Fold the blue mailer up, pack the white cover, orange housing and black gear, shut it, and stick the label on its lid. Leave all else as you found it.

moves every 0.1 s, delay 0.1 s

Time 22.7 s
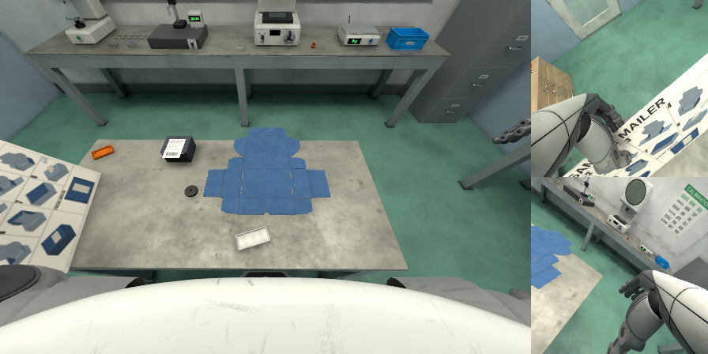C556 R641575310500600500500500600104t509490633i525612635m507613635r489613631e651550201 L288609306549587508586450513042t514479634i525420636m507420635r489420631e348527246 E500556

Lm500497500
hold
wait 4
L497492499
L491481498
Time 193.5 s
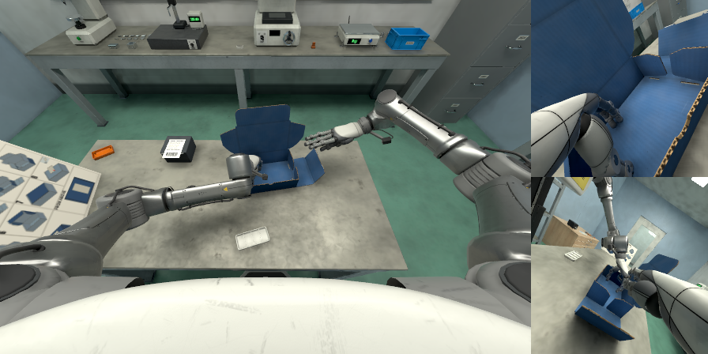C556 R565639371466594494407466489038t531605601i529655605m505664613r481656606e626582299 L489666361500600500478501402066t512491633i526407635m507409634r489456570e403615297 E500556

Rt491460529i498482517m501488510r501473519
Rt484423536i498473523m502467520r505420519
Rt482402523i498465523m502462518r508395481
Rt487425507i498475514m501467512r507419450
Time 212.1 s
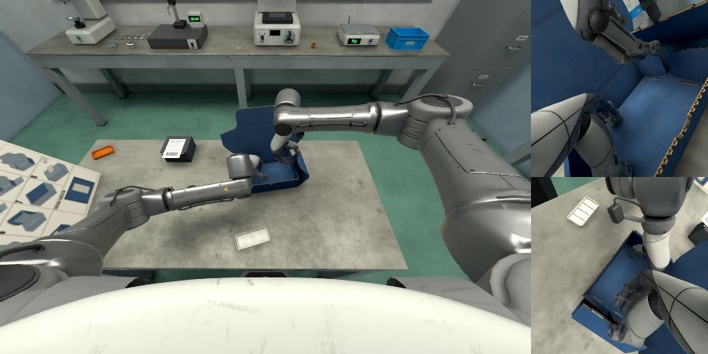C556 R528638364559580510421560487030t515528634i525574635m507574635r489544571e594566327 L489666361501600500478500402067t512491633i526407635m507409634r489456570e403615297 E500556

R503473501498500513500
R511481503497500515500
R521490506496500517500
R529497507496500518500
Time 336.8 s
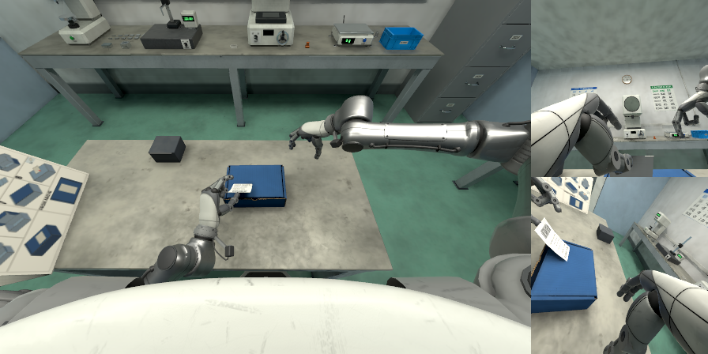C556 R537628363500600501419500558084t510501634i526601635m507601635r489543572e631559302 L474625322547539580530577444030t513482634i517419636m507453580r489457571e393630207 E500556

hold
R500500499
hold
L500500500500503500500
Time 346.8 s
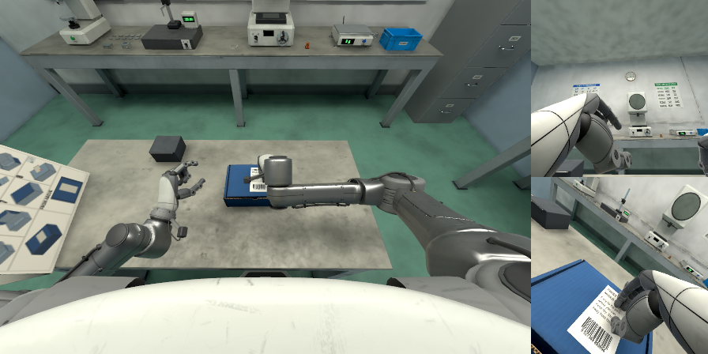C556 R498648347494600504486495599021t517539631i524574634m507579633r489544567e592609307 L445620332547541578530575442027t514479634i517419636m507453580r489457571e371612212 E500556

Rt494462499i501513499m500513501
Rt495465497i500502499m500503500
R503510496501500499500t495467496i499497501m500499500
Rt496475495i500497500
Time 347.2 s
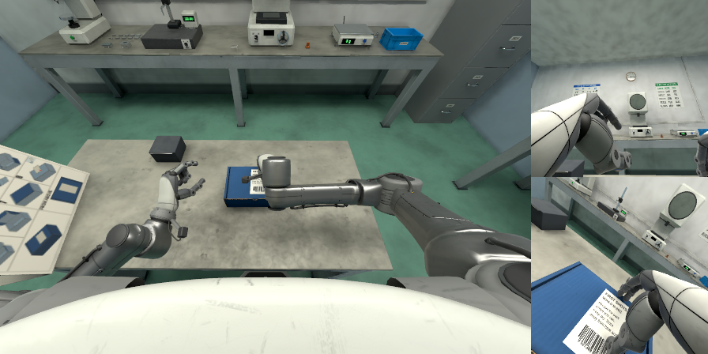C556 R498647346494600504488495599080t511506634i526603635m507602636r489544571e592609306 L445620331547541578531575442027t514479634i517419636m507453580r489457571e372613211 E500556

Rt499489497m499496501
Rt501518504i500494500m499492501
Rt502543505i499485501m499483500r500500497
Rt504562500i498476500m499474498
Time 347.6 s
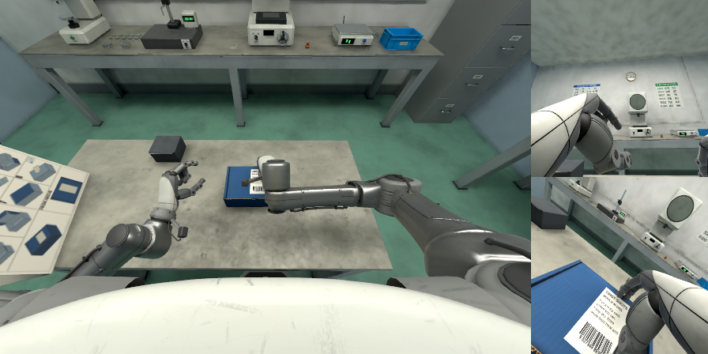C556 R498648346495600507488492599101t508483630i526598635m507603634r489544571e591610306 L445620332547541578531575442027t514479634i517419636m507453580r489457571e372613211 E500556

Rt505561497i498480499m499475497r500500497 L502500500
Rt501503499i501513499m500510501r500500503
Rt497480499i502522500m500520503
Rt494464500 L501500501
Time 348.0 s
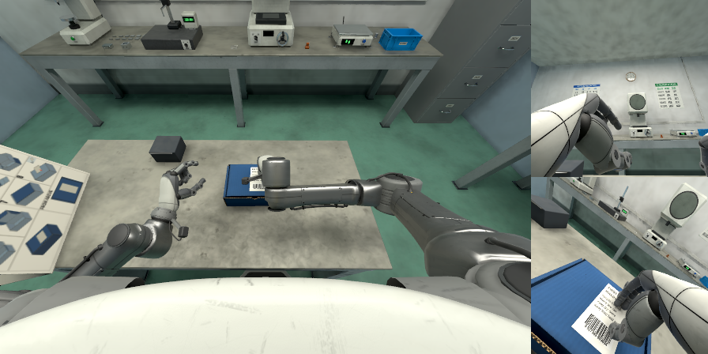C556 R498648346495600504488496599031t515530633i524576635m506578632r489544568e591610307 L445620332547541578531576442027t514479634i517419636m507453580r489457571e372613212 E500556

Rt494464499m500510501
Rt494464497i500502500m500505500
Rt495467496m500501500
R503509497t496474495m500499500
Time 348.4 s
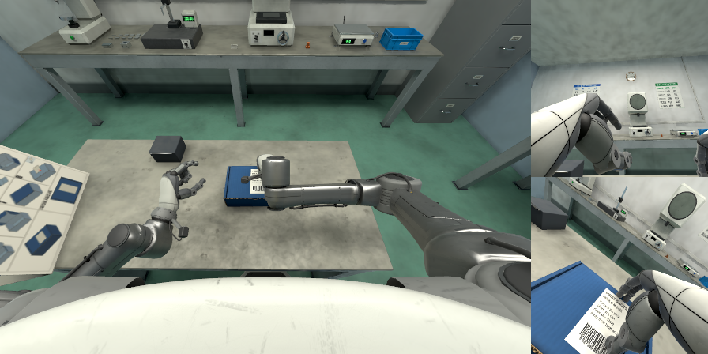C556 R498647346495600504488495599077t511507634i526599635m506601636r489544572e591609306 L446620332547541578531575442027t514479634i517419636m507453580r489457571e372613211 E500556

R502503498501500499500t499491498
R500496499499500497500t501509503
R499490500498501497500t502532506i499490501m499489500r500500498
R498486499498501497500t503549503i499481500m500481498r500500497
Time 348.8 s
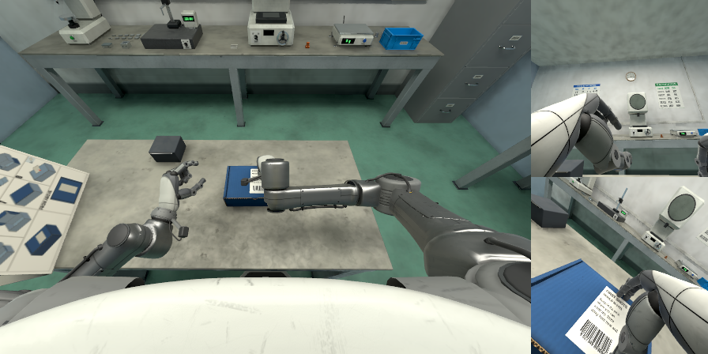C556 R498647346497600506488494599099t508485631i526600636m507601636r489544572e590609307 L445620332547541578531575442027t514479634i517419636m507453580r489457571e372613211 E500556

R494490497t504554495i498476498m500477496r500500497
R489495495500500499500t498488498i500509499m500508500r500500501e487498507
R491501495t496473499
R497507498t498487501i501500500m500498502
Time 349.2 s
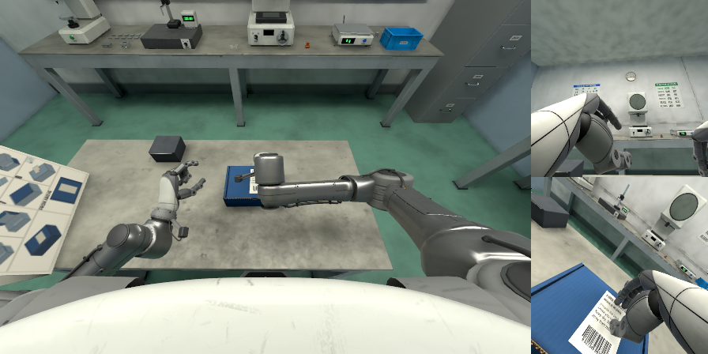C556 R495644345500600504489496599032t516534633i524581635m507582633r489544569e585608309 L445620331547541578531575442027t514479634i517419636m507453580r489457571e372613211 E500556

R501509499t501505499i501490500m500490500
R502509498t501506500i500493500m500493500
R501509498t499495500i500506500m500506500
R500509499t498490500i500510500m500510500
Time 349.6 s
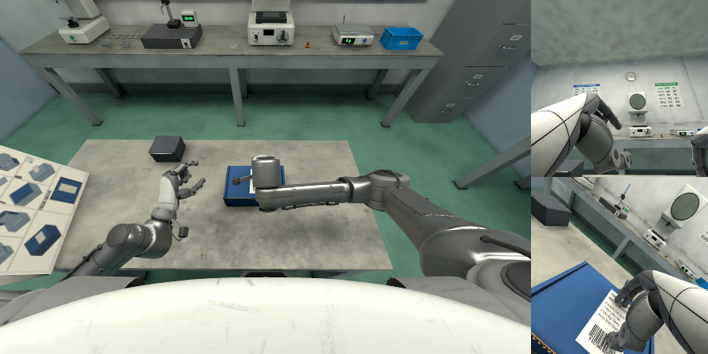C557 R494647344500600504489496599052t513517634i526585636m507585635r489544571e585609308 L445620331547541578531575442027t514479634i517419636m507453580r489457571e372613211 E500556

R500510498t498485500i500511500m500511500
R501510498t497482499i500508500m500508500
Rt497479499m500507500
Rt496477498
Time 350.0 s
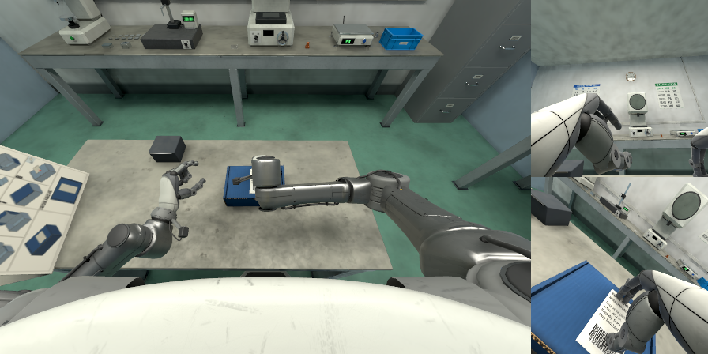C556 R494647345500600503488497599065t513515634i526597636m507596635r489544571e585609309 L445620332547541578531575442027t514479634i517419636m507453580r489457571e372613211 E500556

Rt497478498m500506501
Rt498484498m501505501
R502507499t499494499i500502500m501507501 L501499500500501500500t500501500
R506491499499498500500t500499500i500506500m501511501 L496500503497506498500t500504500i500496500
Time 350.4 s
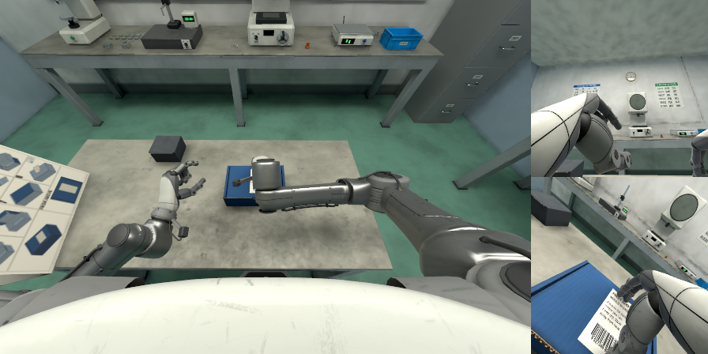C556 R494648345500600505489495599092t509492632i526601635m506599634r489544571e585610309 L445620332547541578531575442027t514479634i517419636m507453580r489457571e372613212 E500556

R512471498498497500500t500497500i500508500m501517501e513484508 L491500506494512497500t499507500i500493500
R525462498500492501500i500510499e532476506 L489500507493516496500t499510500i500490500
R540468495501487502500t500500501i500505500m500504500e553474494 L488500506493517496500t498511500i500489500
R550474494502485502500i500503500m499499500e566472484 L487500504491516497500t498511500i500489500
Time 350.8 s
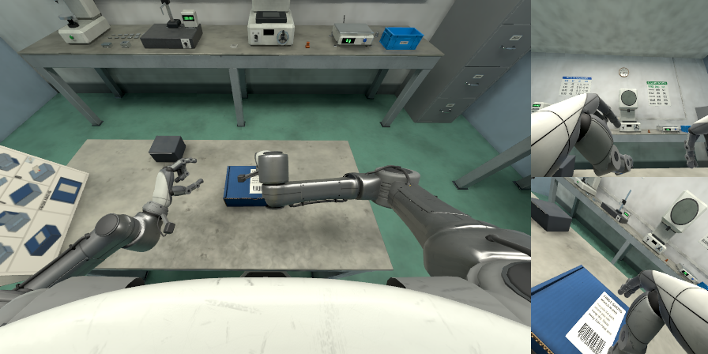C557 R500639344499600505483495598104t508488632i526610635m508615635r489544571e592605309 L443620333560544567524570433037t513485634i516412636m507453580r489457571e363603216 E500556

R552477494502485502500m499498500e567467477 L484501504489515497500t498511500i500489500
R551478495502485502500e567462471 L481503505488514498500t498511499i500489500
R550477495502484502500m500499500 L478503505487513499500t498511499i500489499
R551480495502486502500 L476503504485512500500t498511499i500490499
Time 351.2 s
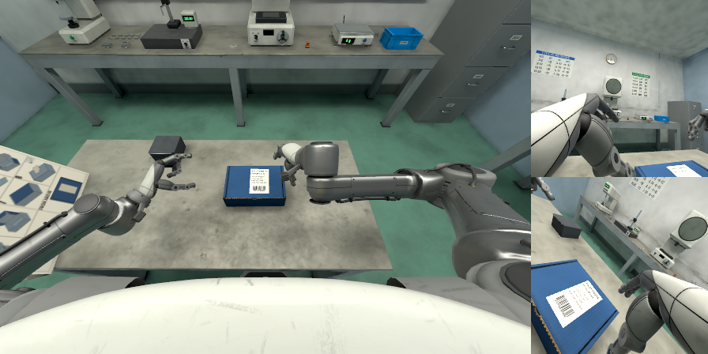C556 R520628342495600508461490592104t509490633i526612635m507614635r489544571e620591300 L436621335575549544510558419058t510499634i516398636m507453580r489457571e354589222 E500556

R553482495502488503500 L474501504484510501500e486462520
R554485496503490502500 L472500504483508501500e488461519
R554487496503491502500 L471499503483506502500e490460520
R554488497503492502500 L469497503483505503500e492461518
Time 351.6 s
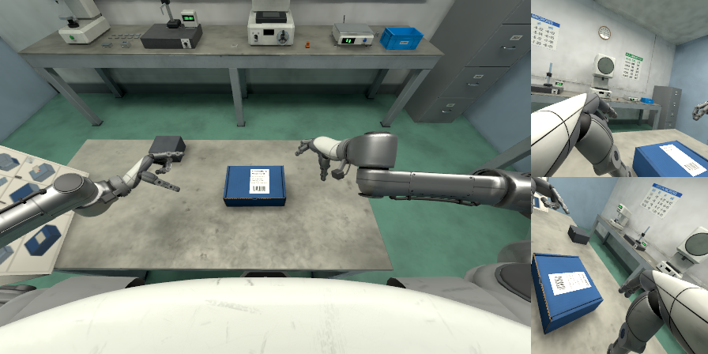C557 R542621341490599511445485582104t509490633i526612635m507613635r489544571e643571281 L425623336580556519496537407073t509510633i516388634m507453580r489457571e348573230 E500556

R554489497503493502500 L467497503482504504500e495466517
R554489497503493502500 L465495503481501504500e496462516
R553489497503492502500 L464493502482499505500e497460515
R545491497502493501500 L469493501485498505500e499467513
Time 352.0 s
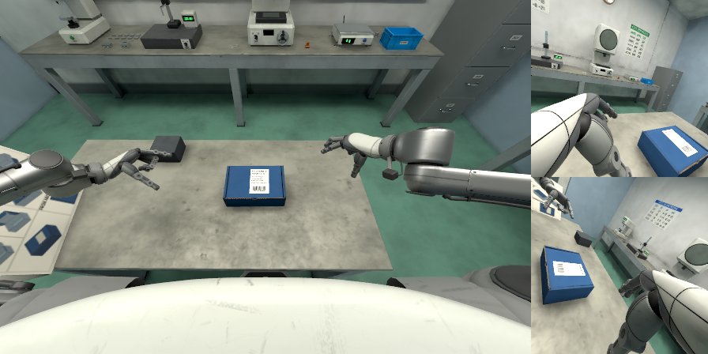C556 R564616340486598515436480574104t509490633i526612635m507613635r489544571e653548260 L411622337578562499491510401074t509510633i516388634m507453580r489457571e345558237 E500556

R535492498502495501500 L475494501489498504500e501477510
R529494498502496501500 L479495501490499503500
R526494498501497501500 L479495500490498503500
R516495498 L473491500488496504500
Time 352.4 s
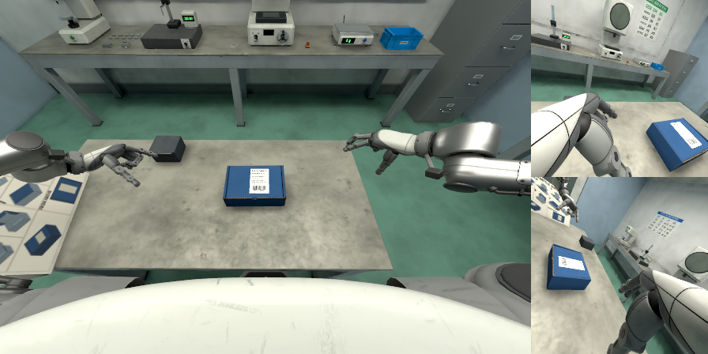C556 R581612339483597517430476568104t509490633i526612635m507613635r489544571e653530251 L399619337575565488493490401074t509510633i516388634m507453580r489457571e345546241 E500556

L466488499486493505500
L463487498485492506500
R500500499 L463486498485492507500
L463486497485491507500
